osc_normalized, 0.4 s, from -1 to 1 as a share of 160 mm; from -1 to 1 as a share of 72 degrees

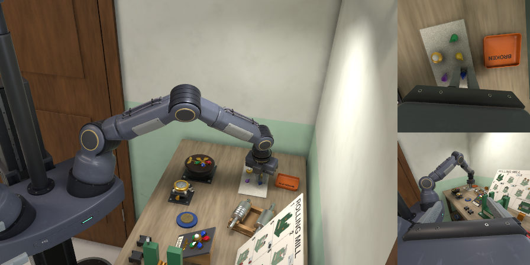R 381 -184 277, -7 100 -7, 100 7 -1, 110. L 409 664 23, -7 24 -97, 96 28 0, 15. Camera 1036 -245 876, -63 58 -52, 67 74 2

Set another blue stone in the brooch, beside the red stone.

[0.002, 0.001, 0.000, 0.000, 0.000, 0.000, -1.00, -0.023, -0.007, 0.192, 0.015, -0.022, 0.000, 0.78]
